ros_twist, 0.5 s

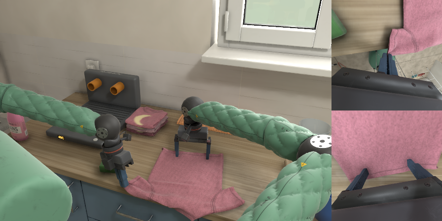R 828 -47 14, 0 0 -100, -25 97 0, 110. L 558 104 35, -6 -25 -97, -25 -93 26, 3. Camera -114 -372 744, 80 37 -47, 41 -91 -2

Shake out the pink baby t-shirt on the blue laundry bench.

right_twist: {linear: {x: 0.023, y: -0.015, z: 0.001}, angular: {x: 0.01, y: 0.01, z: -0.05}}
right_gripper: {position: 0.110}
left_twist: {linear: {x: 0.033, y: -0.002, z: -0.004}, angular: {x: 0.00, y: 0.00, z: -0.05}}
left_gripper: {position: 0.005}
